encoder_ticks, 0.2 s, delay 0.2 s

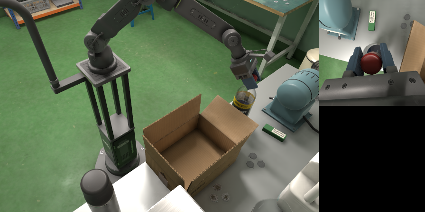R joints -36 40 78 -22 26 -149, 564 320 1024, 58 23 -78, 36 -93 0, 34. Camera 867 -368 1621, -52 43 -74, 63 78 0
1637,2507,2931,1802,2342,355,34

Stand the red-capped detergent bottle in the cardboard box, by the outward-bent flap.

1635,2477,2876,1851,2423,300,24
